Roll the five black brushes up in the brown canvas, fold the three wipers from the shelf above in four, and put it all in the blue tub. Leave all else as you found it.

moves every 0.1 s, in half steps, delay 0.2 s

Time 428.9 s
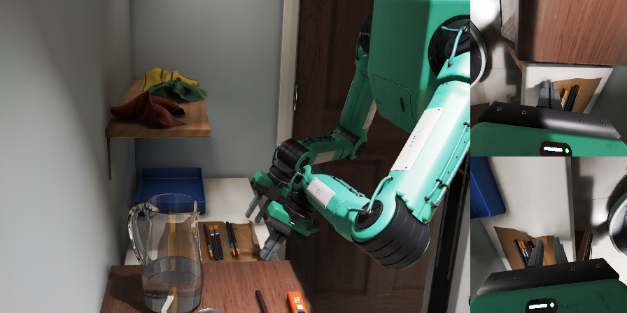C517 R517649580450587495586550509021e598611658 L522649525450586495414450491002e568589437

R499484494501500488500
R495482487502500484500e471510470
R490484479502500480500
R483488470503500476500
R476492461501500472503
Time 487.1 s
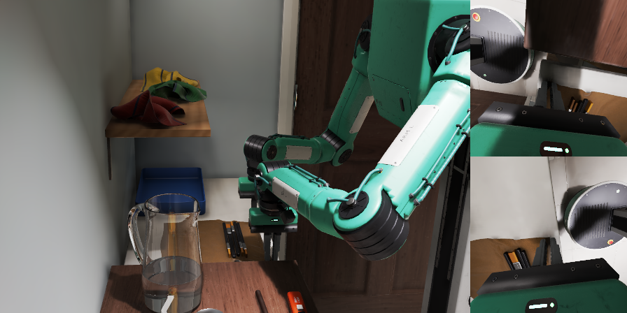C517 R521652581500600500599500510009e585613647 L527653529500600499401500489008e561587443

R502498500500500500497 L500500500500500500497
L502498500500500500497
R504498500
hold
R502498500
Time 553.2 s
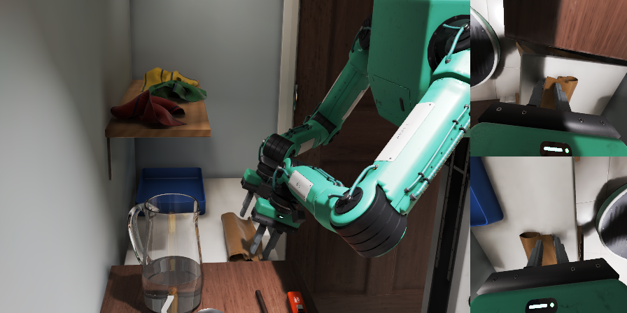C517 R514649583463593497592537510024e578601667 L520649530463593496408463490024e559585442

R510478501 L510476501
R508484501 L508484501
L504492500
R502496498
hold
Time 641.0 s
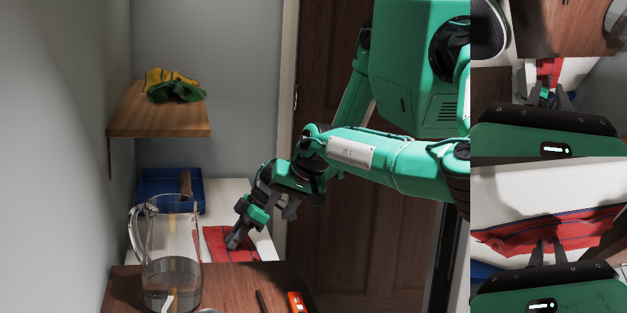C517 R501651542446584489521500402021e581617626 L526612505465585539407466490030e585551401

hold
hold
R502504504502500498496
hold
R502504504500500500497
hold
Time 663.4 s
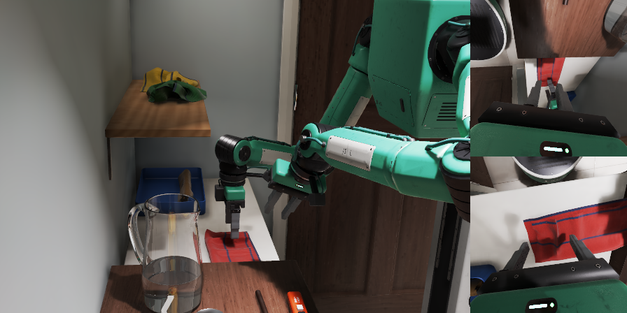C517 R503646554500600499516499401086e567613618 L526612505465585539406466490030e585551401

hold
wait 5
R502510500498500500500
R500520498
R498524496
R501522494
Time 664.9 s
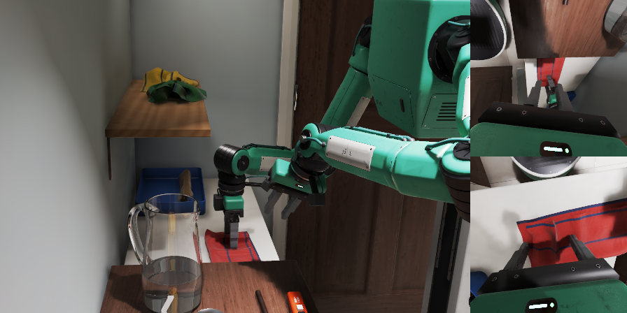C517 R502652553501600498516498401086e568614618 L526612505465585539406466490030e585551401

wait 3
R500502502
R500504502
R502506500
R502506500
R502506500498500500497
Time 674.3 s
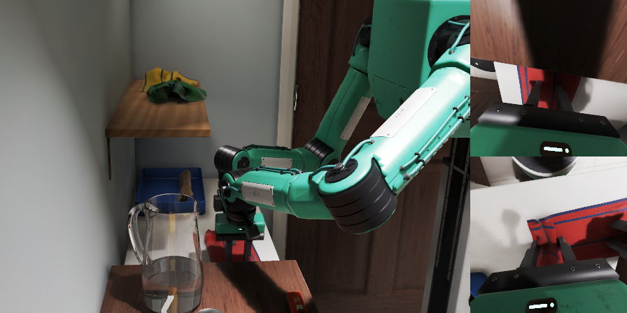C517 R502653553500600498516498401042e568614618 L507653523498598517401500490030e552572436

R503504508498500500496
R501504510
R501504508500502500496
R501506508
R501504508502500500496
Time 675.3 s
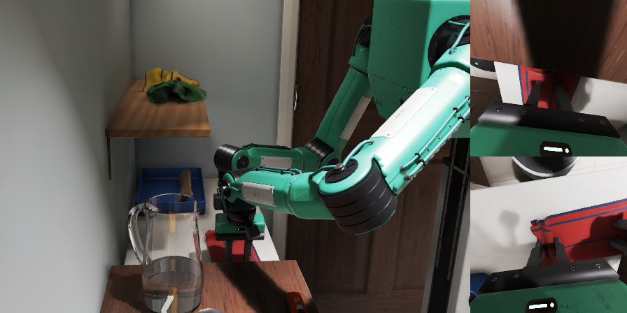C517 R502653555500600497515497401025e569614620 L507652523498598517401500490030e552572436

R501504510502500500496 L500502500
hold
R501506508502500500496 L502500500
R501504508
R501504508502500500496
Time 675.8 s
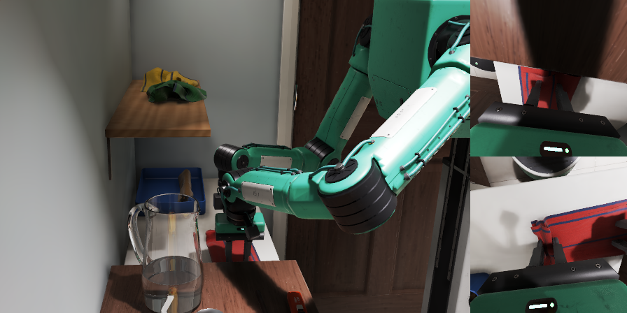C517 R502653556500600497516497401016e569614620 L507652523498598518401500490030e552572436

hold
R501506506502500500496
hold
R501504506502500500496
hold
R501506506502500500505
hold
L500496498
L500492498
L500486498
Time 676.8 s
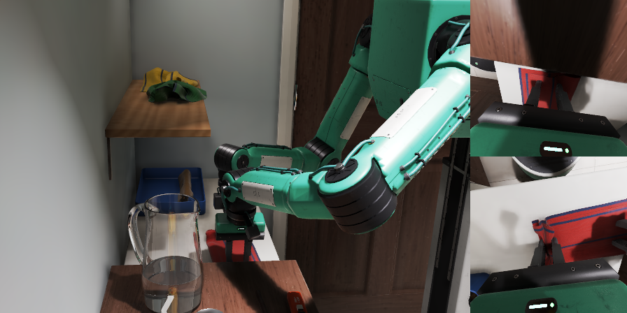C517 R502653556500600497516497401014e569614621 L507652523498598517401500490030e552572436

R502502504 L504480496500500500503
R502498504502496502500 L507474493500500502500
R504492502500492504500 L509472489499498506504
R504482498500490504505 L516470486497498510500
R507474495499488506505 L520470480497500512504
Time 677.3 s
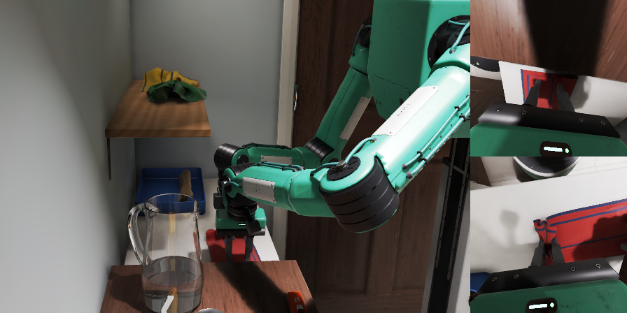C517 R502653557500600498517498401013e569614621 L507649522497598517401499490033e553570433

R507466493499484508500 L523468475496500514500
R507464495499480508500 L525466473496500516504
R505462495499480510500 L527466473496500516500
R505464495499482508500 L527470475496500516500
R507470495501484506505 L523474479496500514500
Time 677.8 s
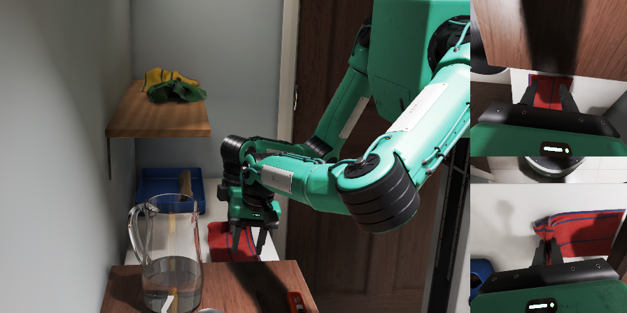C517 R503646556494600496530498405011e568613624 L512640516485598514402487489045e558566425

R506476497499488506500 L518480482497500510500
R504482498500490504505 L514486488497500508500
R502488498500494502500 L509490495
hold
hold
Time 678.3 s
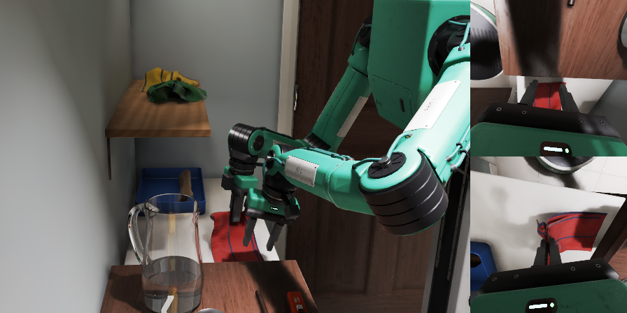C517 R504638554488599495543501410006e566612626 L517634510474596511404475489045e564563418

hold
hold
R504494500498496502500 L504498500498500502500
R506486501498490502500 L508496499498500504500
R510480501498484502500 L512496497498500504500
R512474499498480504500 L515496496497498506500
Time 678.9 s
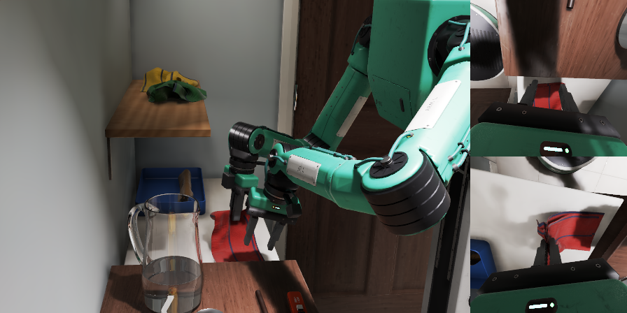C517 R504637554488599494545500411006e566612626 L518633509473596511404474490045e565563417

R514468498496476504500 L517496496497498508500
R518462498496470504500 L519494496495500507500
R518460498495468505500 L521494496495500507500
R518460498495470505500 L521494494495498509500
R518460498496470504500 L521494494495498509500
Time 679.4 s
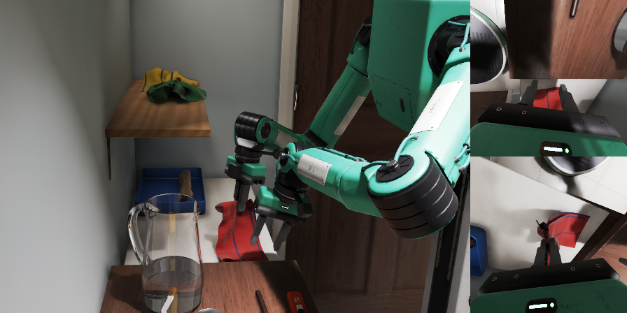C517 R508630553486598489562500422006e564610631 L521632508468594508406468490045e567564416

R516462498496468504500 L519494494495500507500e504498496
R518464498497468506500 L519494496497500508500e504498496
R520468498499470506500 L519494496497498508500
R522472501503472506500e471478523 L519496496495498507500
R524476501507474509500e458466531 L516498498495498505500
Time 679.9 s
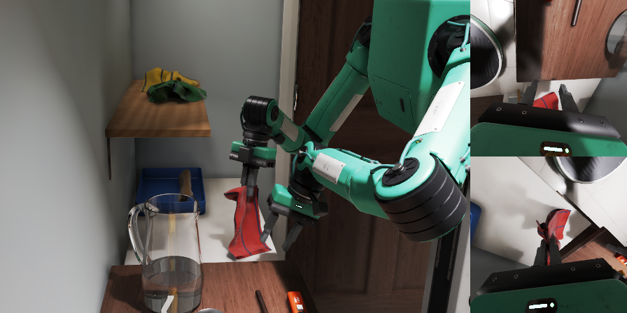C517 R512619552486597481583501444006e561608636 L526631506460592504409461490045e569564415

R526482503509474509500e456462533 L514498500496500504500
R526486503511474509500e459462527 L514498500498500504500
R528488505513476512500e466470516 L514498498498498504500
R530488504514476514500e464470512 L514498498495498505500
R530488504514474514500e458462511 L514498500
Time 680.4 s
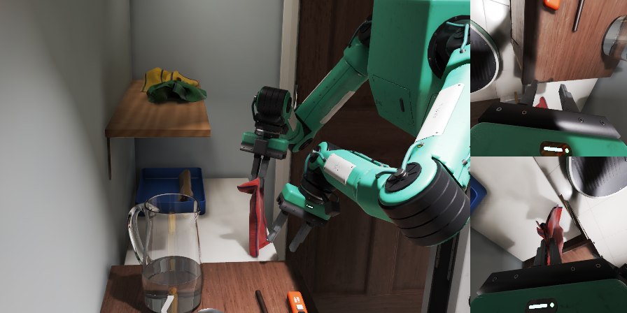C517 R518614552482597484594512467006e551599643 L530630505455590500411456491045e571566415

R528488503515476512500e455458509 L512500497498498504500
R528490505515476512500e455456505 L512500497496498504500
R528490505515476512500e456456501 L514500500496498504500
R524490503513478512500e458456499 L512498499
R520492502511482509500e462458496 L510498499498500502500
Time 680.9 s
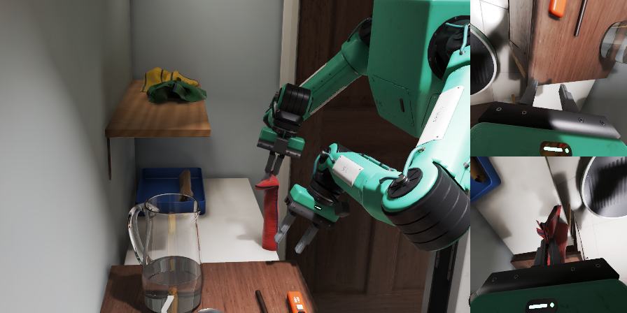C517 R526611553473596492596527492006e540589646 L534631504452588497413452491045e572568415

R516492502507486507500e470466496 L508498499498500504500
R512494501505492505500e478476497 L506498501
Re488486499 L504498500
R504498502500498500500
hold
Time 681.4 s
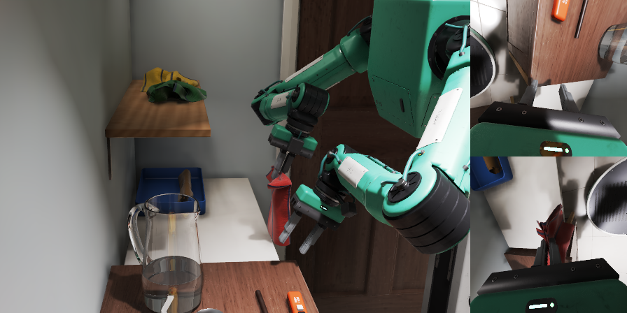C517 R531609554465594496593535509006e531579645 L536630504450586495414450491045e573569415

hold
hold
hold
hold
hold
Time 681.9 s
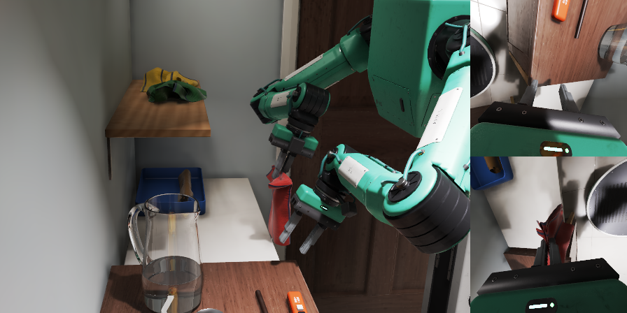C517 R531609554466594496593535510006e530579645 L536630504450586495414450491045e573569415

hold
hold
hold
hold
hold
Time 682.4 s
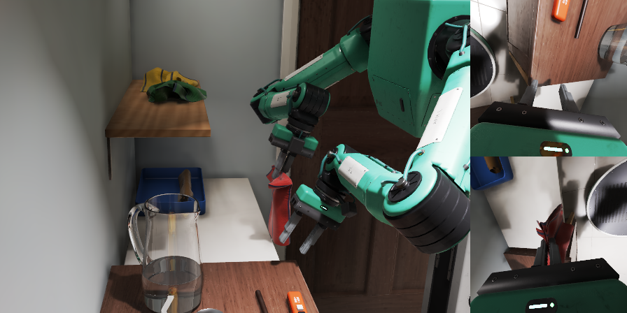C517 R531609554466594496593535510006e531579645 L536630504450586495414450491045e573569415

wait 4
R502500500
R504506500
R506512501
R504520500500500498500
R500526500
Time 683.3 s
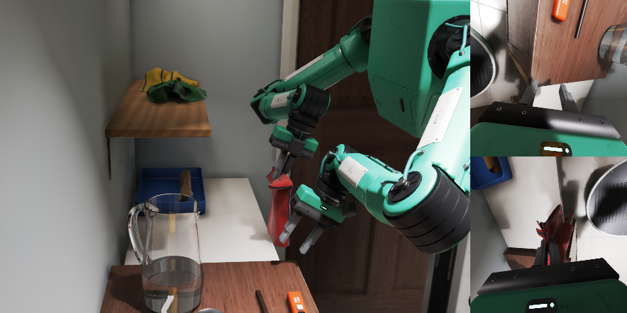C517 R531610554466594496593535510006e531579645 L536630504450586495414450491045e573569415

R494532499500500496500
R488538499501500494500
R480538498501500492500
R472536499501500492500
R466534498501500492500
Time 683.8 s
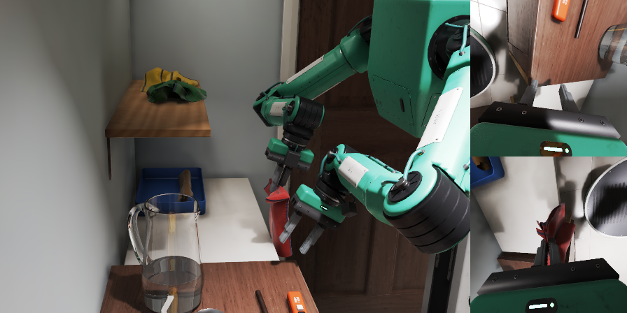C517 R529619553470595497595531510006e533581646 L536630504450586495414450491045e573569415

R466534498501500492500
R464534498501500492500
R464532496499500492500
R464532496499500492500
R464532498501500492500
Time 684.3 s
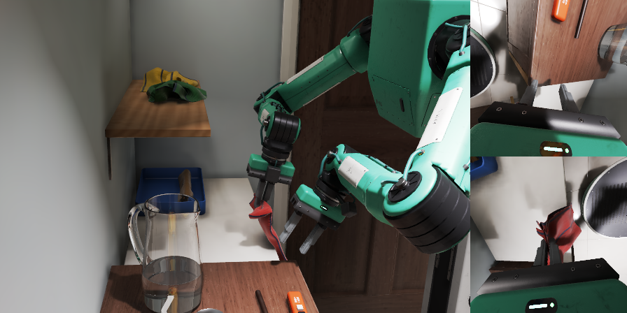C517 R519629552478597498597523510006e533581647 L536630504450586495414450491045e573569415

R464532498501500490500
R464532496501500490500
R464532498501500490500
R464530498499500490500
R464532498499500488500
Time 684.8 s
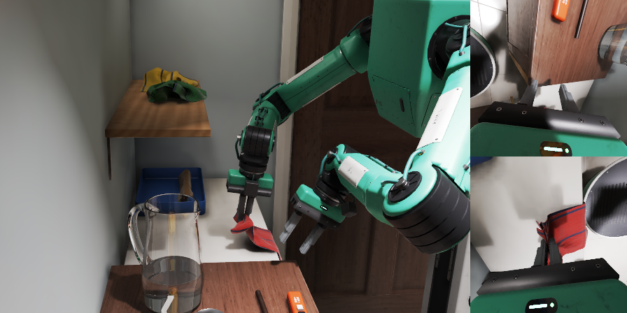C517 R509639551487599499599513510006e533582644 L536630504450586495414450491045e573569415

R464532496501500488500
R468528496501500490500
R474522499501500492500
R482514500501500494500
R488508499
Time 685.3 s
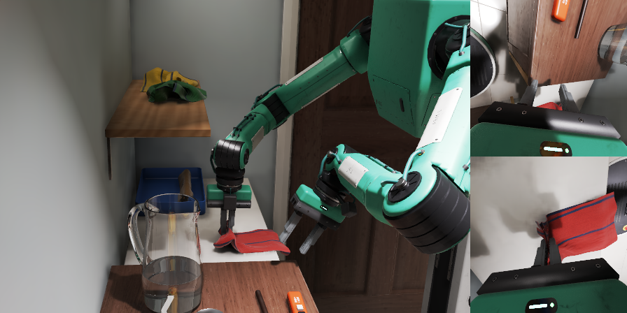C517 R499648550498600500599502510006e531582639 L536631504450586495414450491045e573569415

R494504499
hold
R502500502
hold
hold
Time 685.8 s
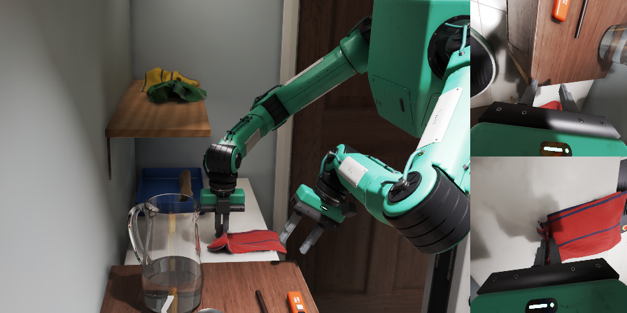C517 R496650550499600500599501510006e530582636 L536630504450586495414450491045e573569415

R502498502500500498500
hold
hold
hold
L505502513500500504504
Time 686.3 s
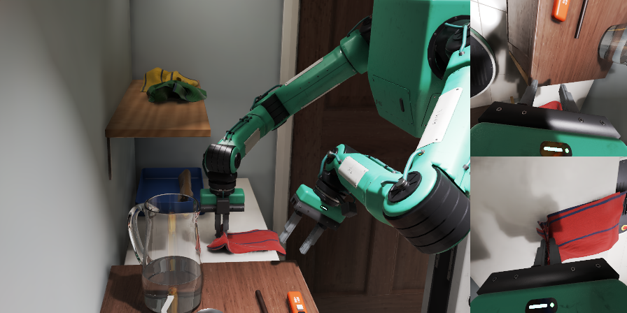C517 R497650550500600500599500510006e530582636 L536630504450586495414450491045e573569415

L507506523499500508509
L510510535499500512500
L510512548498500516505
L515516562498500520500
L518520571497500524500e479562576
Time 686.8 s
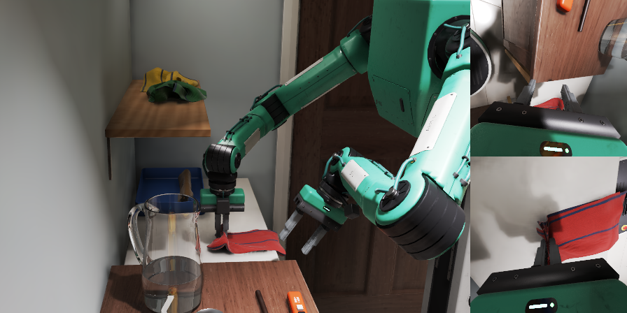C517 R497650550500600500599500510006e530582636 L537632510444583494418444491060e572574419

L518522573497500524500e480560580
L516524572497500524500e486558581
L512528572497500522500e492554582
L508532569498500520500e497546578
L506536567498500518500e499542576
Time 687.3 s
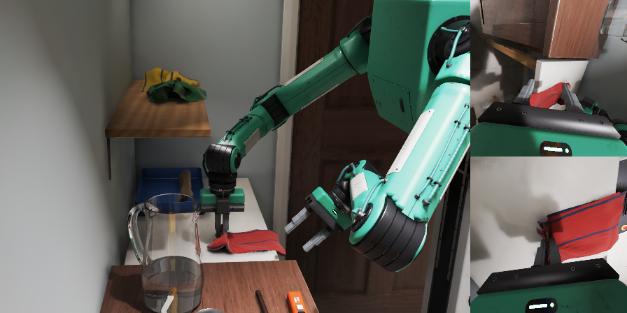C517 R497650550500600500599500510006e530583636 L541639529428569492432427493059e567590439

L502536567498500518500e501536575
L498538566498500516500e501532573
L494538564498500514500e502526571
L493532556499502510500
L493524545499502508500
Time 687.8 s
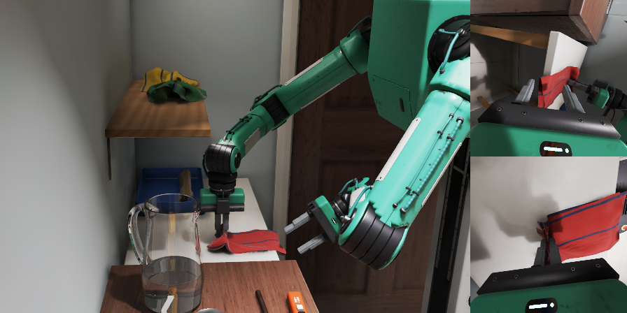C517 R497650550500600500599500510006e530582636 L541649547417555490445417494059e567602461

L492516533499500506500
L493510523500500504500
L497506512
hold
hold
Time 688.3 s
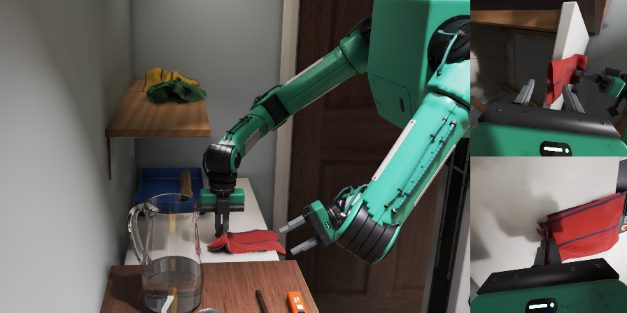C517 R497650550500600500599500510006e530582636 L539654557414550490450413495059e568606473

hold
hold
hold
L500500496
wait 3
L494498499
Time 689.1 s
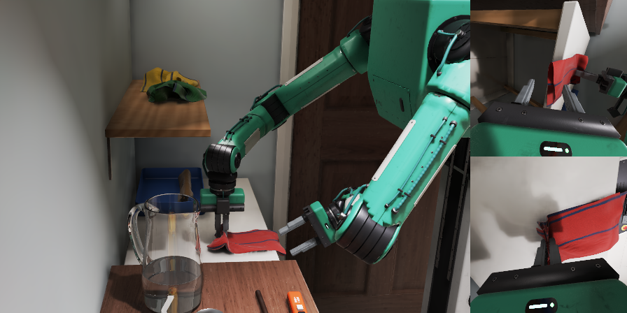C517 R497650550500600500599500510006e530582636 L539655557414550490450413495059e568606473

L482496498500500500497
L472496497
L466496496e480486496
L466496496e478486495
L472496497
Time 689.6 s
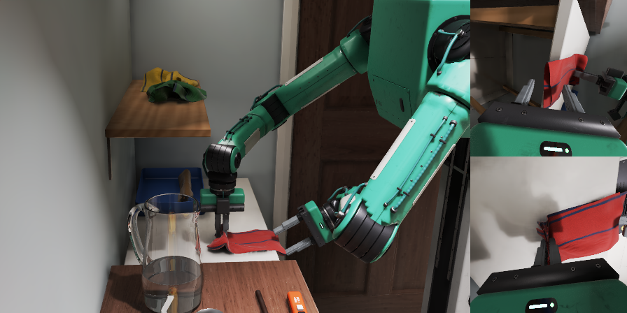C517 R496650550500600500599500510006e530582636 L534654557414550490450414495059e567605473

L484496496500500500496
L494496499
L500496500500500500496
L502494500
L504494498500500500496
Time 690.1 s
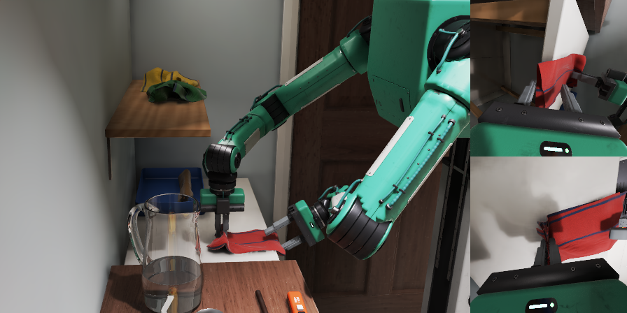C517 R497650550500600500599500510006e530583636 L529654556414550490450414495048e564603472

L504496498
L504496500500500502496
L504494500
L504496500500500500496
L502496500
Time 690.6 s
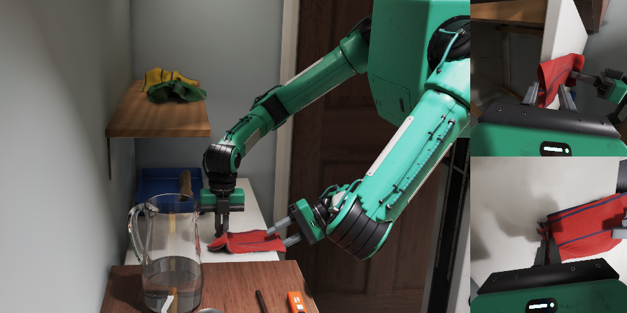C517 R496650550500600500599500510006e530583636 L529653556414550490450413495040e564603472

L502496500502500500496
L502498498
L502500498500500500496
hold
L502498500500500500496
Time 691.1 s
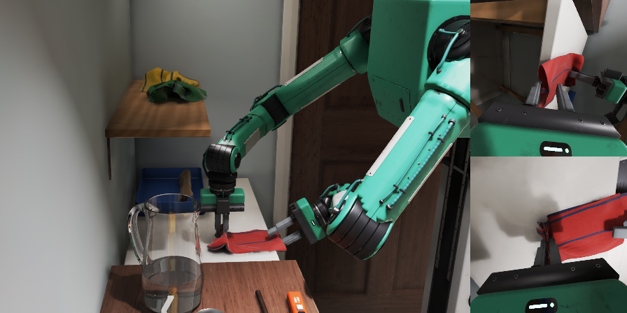C517 R496650550500600500599500510006e530583636 L530652556414550491450413495028e564603472

hold
L502498500500500500496
hold
L502498500500500500496
hold
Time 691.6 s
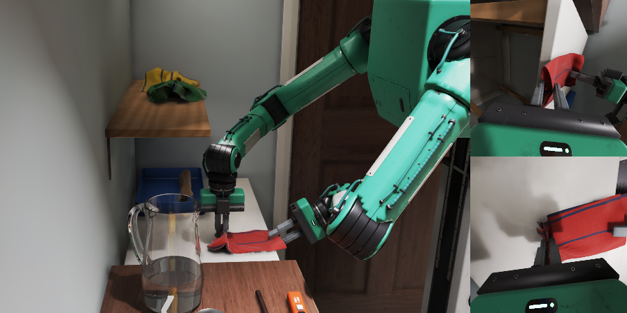C517 R496650550500600500599500510006e530583636 L530652556414550491450414495020e564603472

L502498500500500500496
hold
L502498498500500502496
hold
L500498498500500500497
